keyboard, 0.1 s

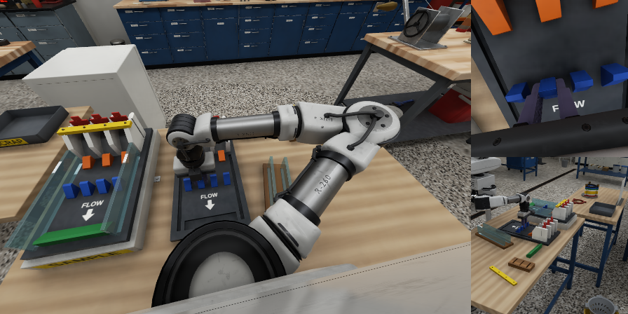R -117 467 268, -1 100 1, 98 0 18, 21. Base. Head -10 52. Camera 509, 0 78 62, 100 0 0

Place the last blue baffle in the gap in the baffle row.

> f1 x21
